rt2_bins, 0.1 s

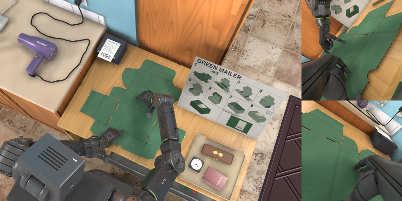R 559 -28 790, -9 4 -100, 38 92 0, 62, tips 13 -12 103, 13 90 103, 5 36 62, -8 34 55, -18 33 50. L 343 22 784, 11 0 -99, -93 35 -10, 32, tips 15 -8 92, 13 -68 91, 5 -37 62, -8 -34 56, -18 -33 50. Base. Camera 86 -252 2230, 33 13 -94, 41 -91 2

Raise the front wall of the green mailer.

0 128 128 128 128 128 128 106 128 129 128 128 127 129 128 128 128 128 128 128 128 128 128 128 127 138 127 122 128 164 128 126 128 128 128 128 128 128 128 128 128 128 128 128 128 128 128 128
